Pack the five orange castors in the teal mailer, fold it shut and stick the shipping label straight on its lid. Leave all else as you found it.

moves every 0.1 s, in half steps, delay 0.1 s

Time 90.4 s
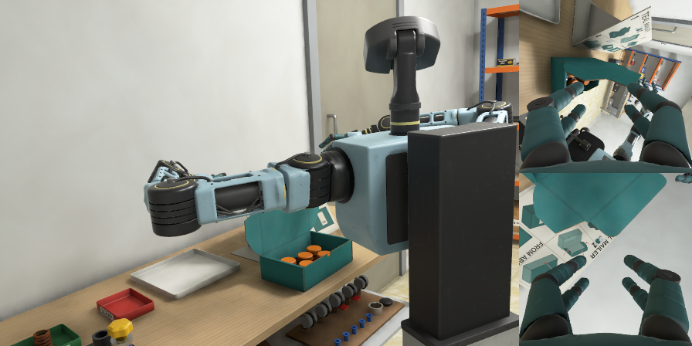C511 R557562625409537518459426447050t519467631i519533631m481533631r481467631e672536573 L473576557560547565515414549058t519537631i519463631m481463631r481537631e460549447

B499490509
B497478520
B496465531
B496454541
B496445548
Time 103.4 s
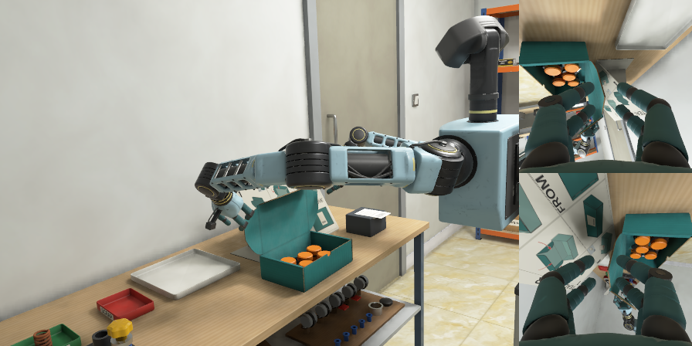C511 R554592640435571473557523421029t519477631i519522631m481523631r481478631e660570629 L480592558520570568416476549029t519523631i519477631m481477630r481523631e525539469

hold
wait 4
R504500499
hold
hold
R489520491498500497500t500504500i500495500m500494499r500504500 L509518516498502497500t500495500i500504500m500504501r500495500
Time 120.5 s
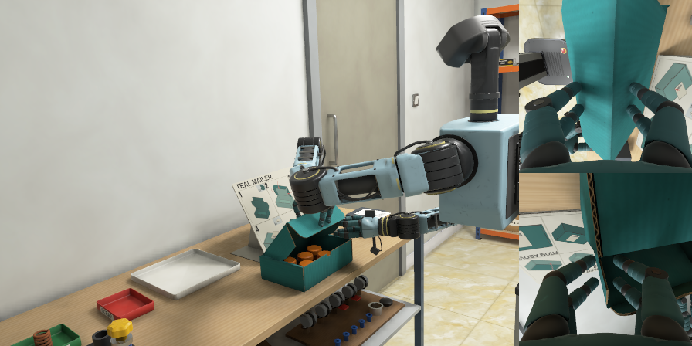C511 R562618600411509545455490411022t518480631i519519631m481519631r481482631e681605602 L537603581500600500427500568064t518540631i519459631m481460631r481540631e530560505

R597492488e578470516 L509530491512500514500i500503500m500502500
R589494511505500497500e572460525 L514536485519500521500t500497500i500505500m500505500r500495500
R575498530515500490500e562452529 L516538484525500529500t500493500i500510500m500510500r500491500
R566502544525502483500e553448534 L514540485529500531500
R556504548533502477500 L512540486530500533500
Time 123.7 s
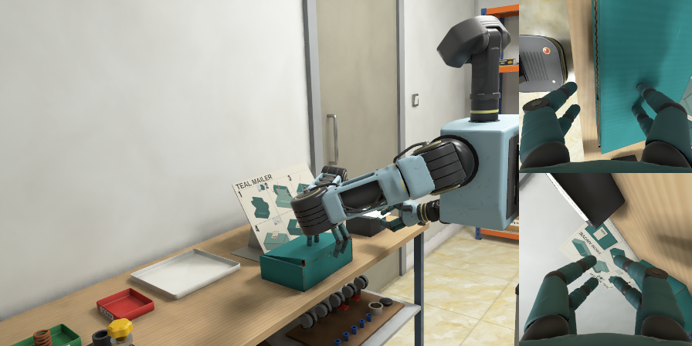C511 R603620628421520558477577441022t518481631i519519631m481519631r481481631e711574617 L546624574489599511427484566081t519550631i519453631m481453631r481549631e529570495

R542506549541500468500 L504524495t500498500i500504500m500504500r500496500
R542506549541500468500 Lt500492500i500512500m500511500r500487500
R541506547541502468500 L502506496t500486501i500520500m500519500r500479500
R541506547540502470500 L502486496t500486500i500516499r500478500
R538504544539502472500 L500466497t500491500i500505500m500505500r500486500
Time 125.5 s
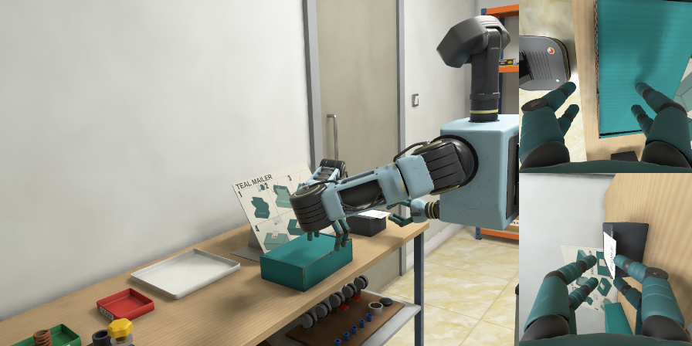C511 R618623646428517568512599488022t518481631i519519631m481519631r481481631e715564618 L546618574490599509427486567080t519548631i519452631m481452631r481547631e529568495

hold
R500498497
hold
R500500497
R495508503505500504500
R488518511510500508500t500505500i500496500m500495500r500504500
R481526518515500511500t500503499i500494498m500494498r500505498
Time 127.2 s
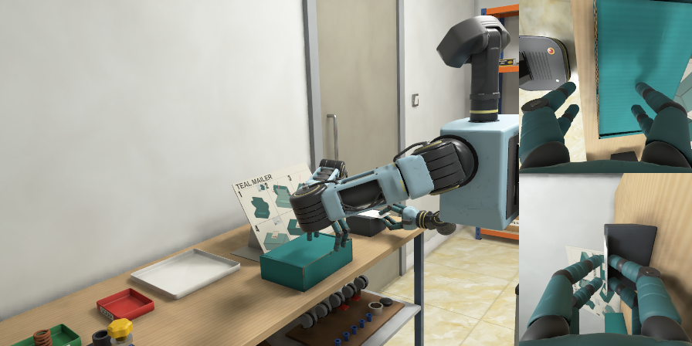C511 R612628652428504569503600498004t518489631i519510631m481510631r481489631e710576617 L545618573490599509427486567080t519548631i519452631m481452631r481547631e529568495

R502494496499500498500t500506500i500495500m500495500r500505500 L500498497500502500500t500495500i500506500m500506500r500495500
R505474494495500493500r500505500 L495498496500510500500t500489500i500512500m500512500r500489500
R508448487490500490500t500503498i500495497m500496498r500504498 L487498495497518500500t500489500i500512500m500512500r500489500
R498422470488500486500t500506496i500489494m500491495r500508495 L475496493497530500500t500489500i500512500m500512500r500489500
R483408448489498488500i500488493m500490494r500508495 L470496492496540501500t500488500i500512500m500512500r500489500
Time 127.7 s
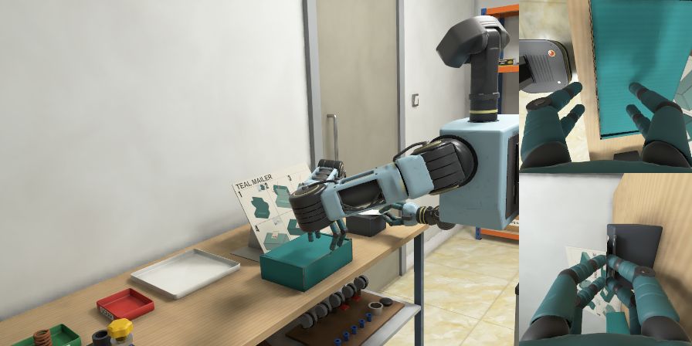C511 R613624652428509569506600494000t518494631i519507632m481507632r481493631e711573617 L544618573491599509431487571059t519538631i519462631m481462631r481538631e528568495

R453414430497498495500i500489495m500491495 L464496491496546501500t500495500i500503500m500503500r500496500
R427428417504498502500i500490495m500492496e470538506 L463496492496550501500t500496499i500507499m500507499r500493499
R407444409506500505500 L461496493497550500500t500496500i500505500m500505500
R398454403506500505500 L461496493497552500500t500497499i500504499m500504499
R395466403501500502500 L461496493496550501500t500493499i500508499m500508499r500491499
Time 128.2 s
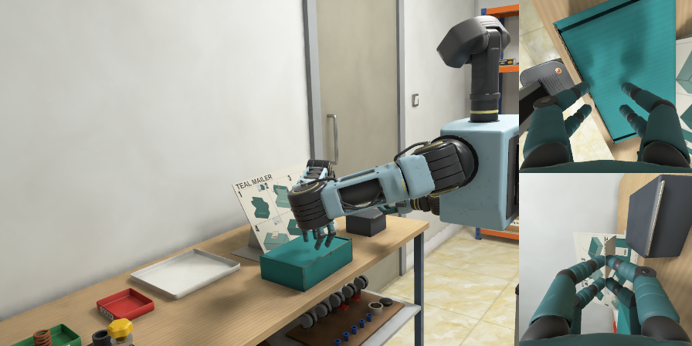C511 R601609637429511569509599493000t518494631i519506631m481506630r481494630e710571619 L537618572494599509457489590039t519528631i519472631m481472631r481528631e527566492

R394474401498498497500 L463496492496552501500t500499500i500502500m500502500r500498500
R391484401493498493500 L463496492496550501500t500496500i500507499m500507499r500494499
R389490402490498490500 L463496492496550501500t500502501i500498501m500498501r500502501
R389494402488498486500 L461496493496550501500
R389496402485496486500e361560456 L462496495496552501500
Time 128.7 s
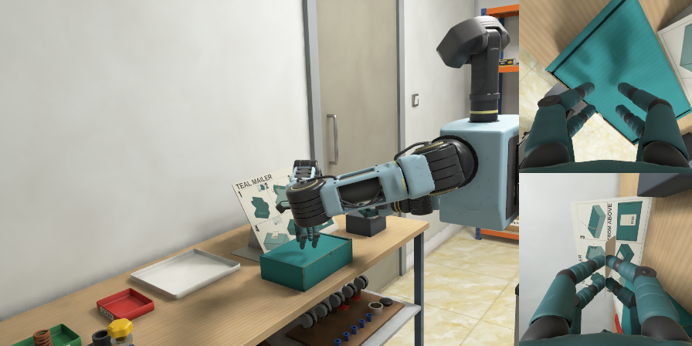C511 R579605618429516569512599490000t518494631i519506631m481506630r481494630e690593615 L529617571497600507491493599032t519525631i519477631m481477631r481524631e526564491

R389498402484496484500 L464496494494552499500
R389500402484496484500 L464496494496550501500m500499500
R389502405483496483500 L464496494496550501500
R389504405482498481500 L464494494496550501500
R390506406482498481500 L464494494496550501500
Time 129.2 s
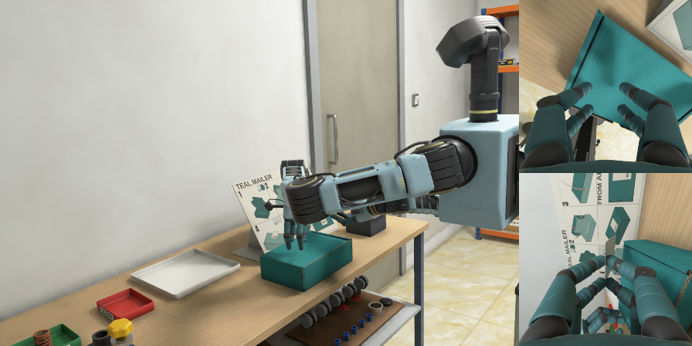C511 R556606599431531565523595480000t518494631i519506631m481506630r481494630e661603604 L521617570499600504527496596035t519526631i519475631m481474631r481526631e526562491

R395506410480498482500 L464494494496550501500
R411506423482496485500 L465496495496550501500
R431504441486498488500 L467496494496548501500
R460504464491498491500 L473496497496542501500
L479496498496534501500
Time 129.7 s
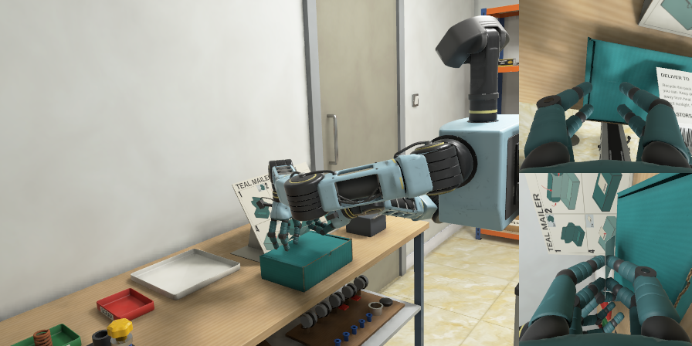C511 R537607583435545561534589470000t518494631i519506631m481506630r481494630e638601589 L514616569500600501558499582035t519526631i519475631m481474631r481526631e526560492

hold
hold
R503498500
hold
L502498499
hold
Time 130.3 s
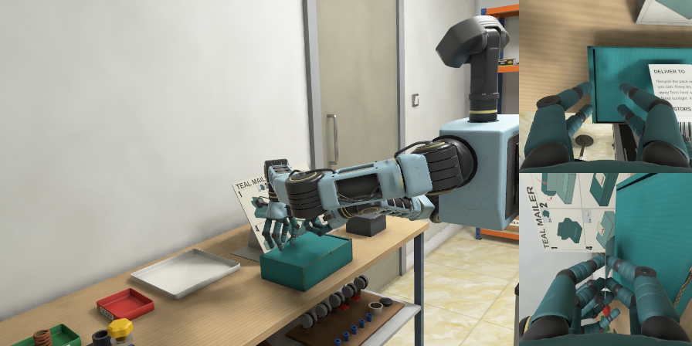C511 R536607582435547560535588469000t518494631i519506631m481506630r481494630e635600587 L511616569500600500567500574035t519526631i519475631m481474631r481526631e526560494

hold
hold
R505500504 L506498501
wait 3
L503498500
hold
hold
R506510498495500496500
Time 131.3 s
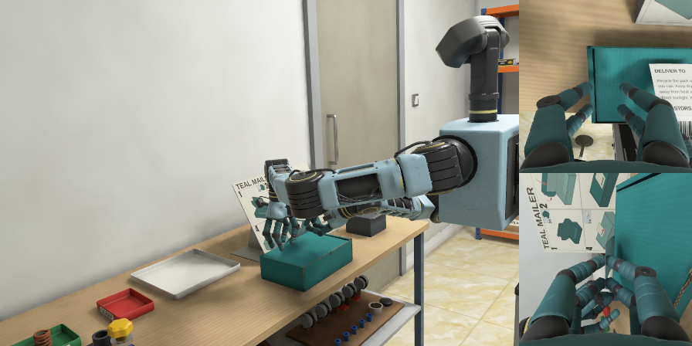C511 R536608582435547560535588469000t518494631i519506631m481506630r481494630e636601587 L511616569500600500567500574035t519526631i519475631m481474631r481526631e526560494

R508520494493500493500 L505498504
R511530492489500491500 L517498517501502502500
R512532489488502489500 L534500535
R513534491486502488500 L549500551
R513534491486502488500 L557502563500502500500
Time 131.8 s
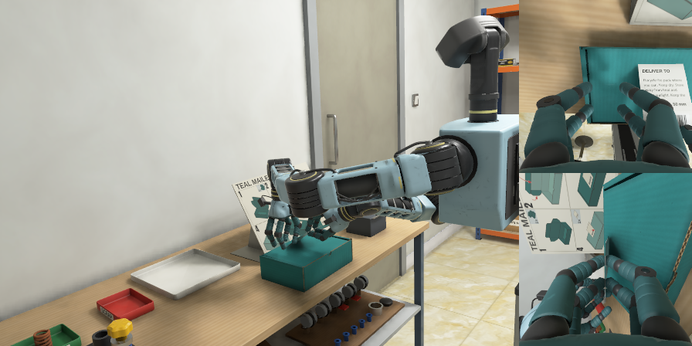C511 R537612581438554557540584464000t518494631i519506631m481506630r481494630e636601586 L514616572500600500568500574035t519526631i519475631m481474631r481526631e527560496

R513534491486500488500 L561502569
R513534491488500486500 L561504569
R512532489489500488500 L558510565503502500500
R512530489489500488500 L551520555
R509522491 L535532536
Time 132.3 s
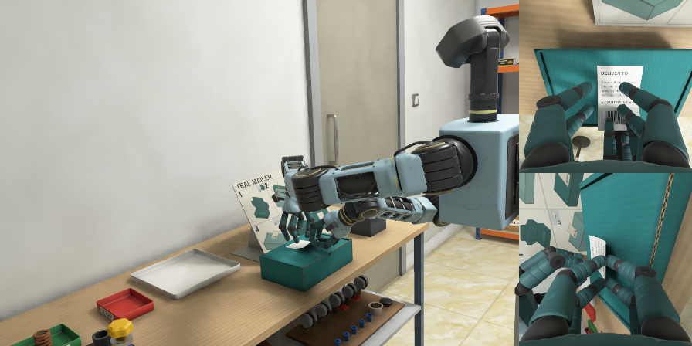C511 R539620579444564552547577456000t518494631i519506631m481506630r481494630e637602584 L525617585500600500568500573035t519526631i519475631m481474631r481526631e531560508

L521540519
L509540506
L504534499500500500500
L503522498
Rt500504498i500492496m500494497r500505498
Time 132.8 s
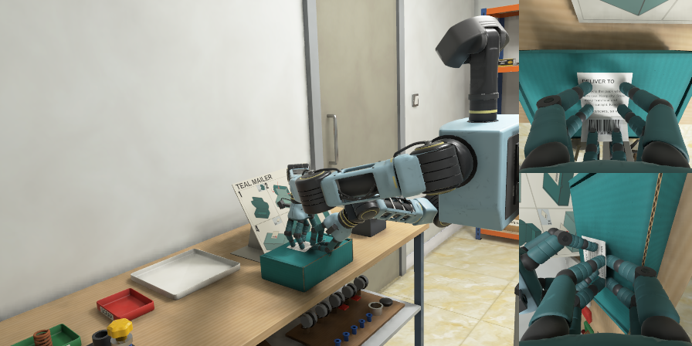C511 R540622578445567551549574454000t518494631i519506631m481506630r481494630e637603583 L528624589500600500569500573035t519526631i519475631m481474631r481526631e534563512

R504496499t500501499i500497498m500498499r500502499 Li500499500
Rt500499500i500501500m500501500r500499500
Rt500497500i500503500m500503500r500497500
Rt500495500i500505500m500505500r500495500 Lr500501500
Rt500492500i500508499m500508500r500492500
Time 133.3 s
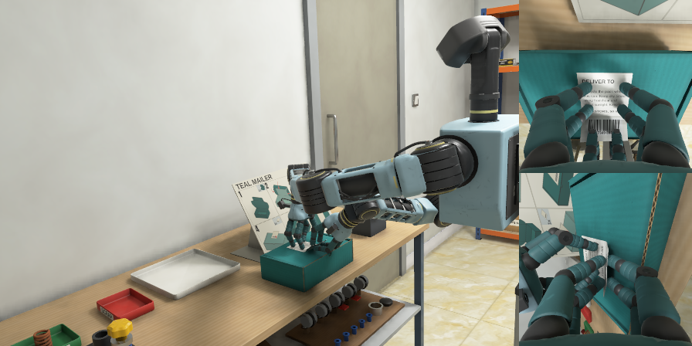C511 R540622578445567550549574455000t518493631i519508631m481508631r481492631e637603583 L529624589500600501569500573035t519526631i519474631m481474631r481526631e534564513

Ri500507499m500506500r500495500
Li500499501
Ri500503499r500499500
hold
R505498497i500500499 Lm500499501
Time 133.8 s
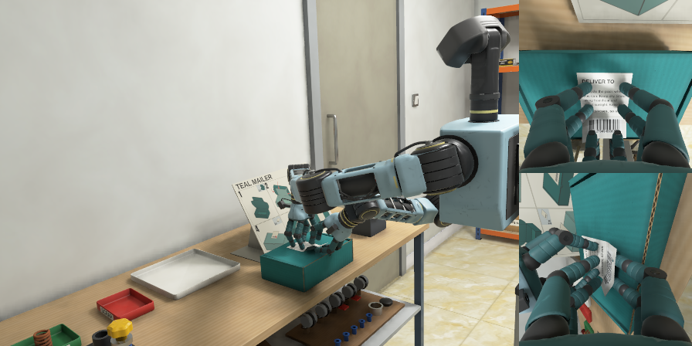C511 R540622578445567550549574455016t518485631i519518631m481515631r481486631e637603583 L529624589500600501569500573035t519526631i519474631m481474631r481526631e534564512

hold
R507498495i500499499
R507496495i500498499
R507496495 Lm500499500
R507496495
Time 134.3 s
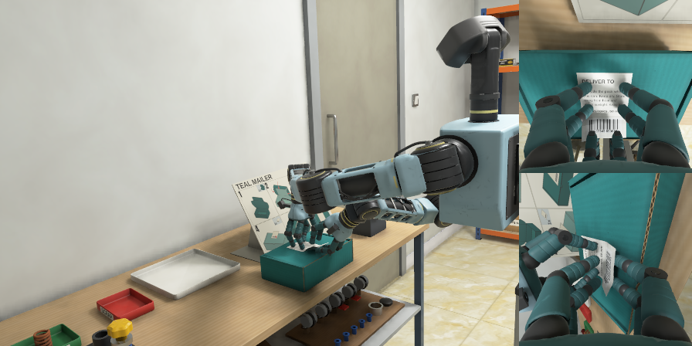C511 R541622578445567550549575455016t518485631i519517631m481515631r481485631e637603583 L529624589499600500569500573035t519526631i519474631m481474631r481526631e534564513

R508496494i500498499
R508498494 Li500499501
R508498494i500499500
R507500495
R507498495i500500501
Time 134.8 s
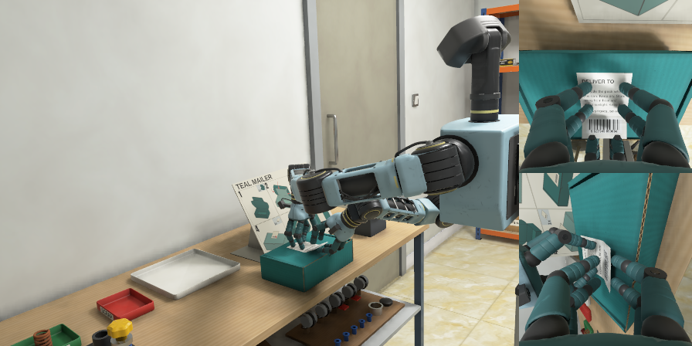C511 R542622577445567550549574454014t518485631i519515630m481515631r481485631e638603583 L529624589499600501569500573035t519526631i519474631m481474631r481526631e534564513

R507498495
Lr500499500
Li500498501
hold
hold
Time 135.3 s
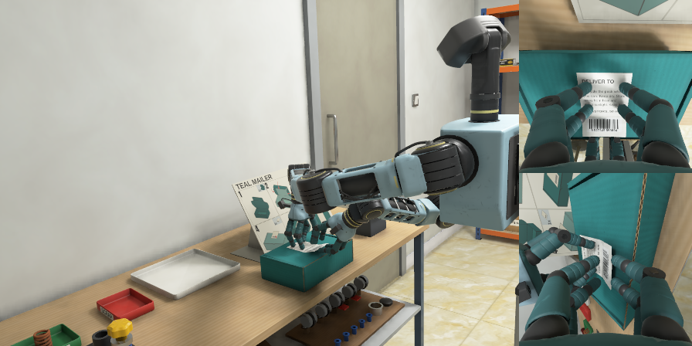C511 R543622576445567550549574455014t518485631i519515631m481515631r481485631e638604583 L529624589499600501569500573035t519526631i519474631m481474631r481526631e534564513

hold
R500500500
R498500501
Lm500500501
hold
R500500500 Li500498502
hold
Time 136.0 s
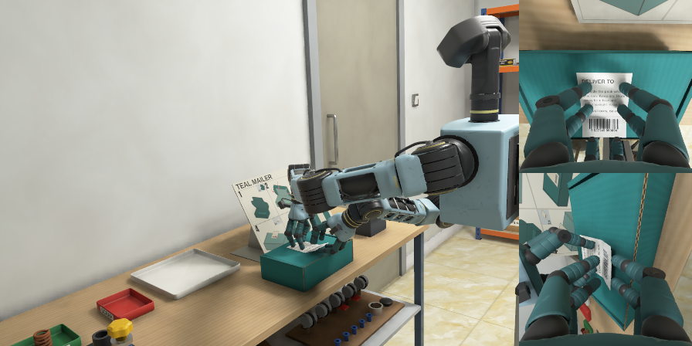C511 R542622576445567551549574454014t518485631i519515631m481515631r481485631e638604583 L529624589499600501569500573035t519526631i519474631m481474631r481526631e534564513

Lr500501500
Li500498501
R510494493t500496500i500504500m500504500r500496500 Lm500499500
R526486482
R552474483i500503500
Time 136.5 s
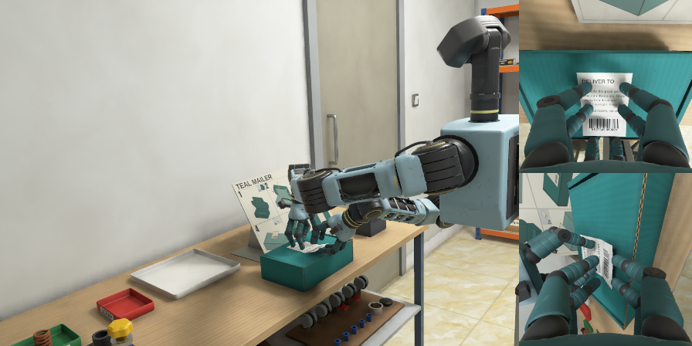C511 R543621575445567550549574455018t518483631i519517631m481517631r481484631e638604583 L529624589499600501569500573035t519526631i519474631m481474632r481526631e534564513

R576462500 Lm500499499
R591460531 L502500499
R598466566 L503482498
R598472587e588512563 L514472488m500501500
R601476598 L529468475m500501500
